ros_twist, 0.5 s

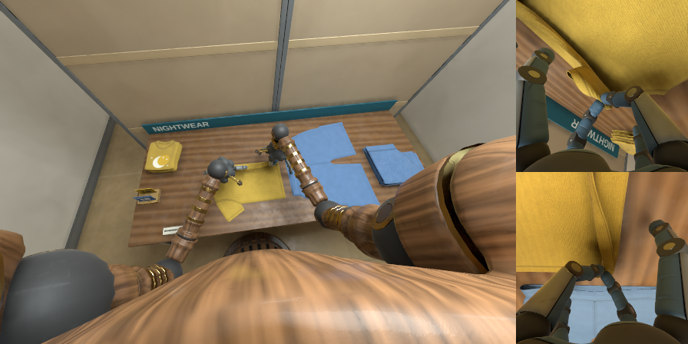R 603 -200 51, 0 0 -100, 70 -71 0, 0, tips 0 -8 176, 115 0 177, 0 10 175, -115 0 177. L 576 101 92, 46 0 -89, -89 1 -46, 0, tips 0 11 173, 116 0 177, 0 -8 172, -116 0 177. Base. Camera 97 -11 970, 44 -7 -89, -16 -99 0

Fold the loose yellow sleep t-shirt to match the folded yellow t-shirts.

right_twist: {linear: {x: -0.032, y: -0.008, z: -0.023}, angular: {x: 0.00, y: 0.00, z: 0.00}}
right_gripper: {position: 0.000}
right_thumb: {thumb_x: 0.000, thumb_y: 0.000, thumb_z: 0.000}
right_index: {index_x: 0.000, index_y: 0.000, index_z: 0.000}
right_middle: {middle_x: 0.000, middle_y: 0.000, middle_z: 0.000}
right_ring: {ring_x: 0.000, ring_y: 0.000, ring_z: 0.000}
left_twist: {linear: {x: -0.062, y: 0.002, z: -0.067}, angular: {x: 0.00, y: -0.19, z: 0.00}}
left_gripper: {position: 0.000}
left_thumb: {thumb_x: 0.000, thumb_y: 0.000, thumb_z: 0.000}
left_index: {index_x: 0.000, index_y: 0.000, index_z: 0.000}
left_middle: {middle_x: 0.000, middle_y: 0.000, middle_z: 0.000}
left_ring: {ring_x: 0.000, ring_y: 0.000, ring_z: 0.000}
cmd_vel: {linear: {x: 0.000, y: 0.000}, angular: {z: 0.000}}
